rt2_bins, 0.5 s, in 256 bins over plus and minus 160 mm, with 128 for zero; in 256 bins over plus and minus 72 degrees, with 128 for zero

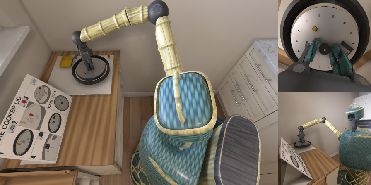R 774 -273 896, -1 0 -100, 75 -66 0, 44. Base. Camera 117 228 1672, 24 -49 -84, -89 -46 1

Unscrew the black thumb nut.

0 128 127 128 127 128 22 154 128 128 128
